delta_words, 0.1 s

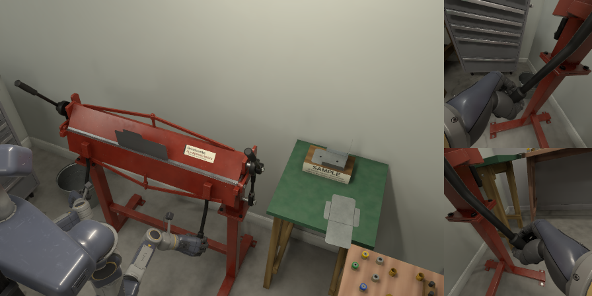R -83 1394 910, 36 68 63, 89 -5 -45, 6, tips 15 39 123, 21 60 125, 4 60 125, -12 61 122, -27 64 109. L -613 1393 1142, 21 68 70, 94 5 -33, 0, tips 16 -37 121, 20 -50 123, 5 -47 121, -13 -55 120, -28 -62 109. Base. Camera 1945, 0 69 72, 100 0 0

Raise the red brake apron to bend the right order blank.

R right 10 down 13 away 23 tipaway 1 ccw 3 tipleft 3 close 6t497508497i500500500m500500500r500500500l500498500 L right 12 down 13 away 20 tipnear 1 cw 3 tipright 2t497493498i500509497m500503498r500504499l500501500 B500500500
